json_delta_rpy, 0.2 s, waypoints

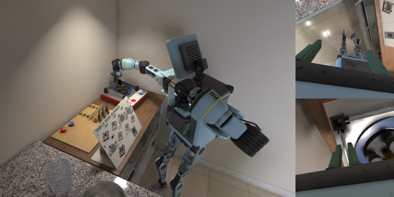R 184 -852 1001, 2 0 -100, -49 87 -1, 15. L 326 166 1287, 0 0 -100, 0 -100 0, 110. Base. Camera 834 578 1825, -51 -67 -54, -83 55 10

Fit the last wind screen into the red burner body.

{"right": {"position": {"x": -1.0, "y": -0.3, "z": 25.0}, "rotation": {"roll": 0.1, "pitch": 0.3, "yaw": 0.0}}, "left": {"position": {"x": -0.4, "y": 0.7, "z": 0.2}, "rotation": {"roll": 0.1, "pitch": -0.1, "yaw": 0.1}}, "base": {"forward": 0.2, "left": 0.1, "turn_left": 0.0}}
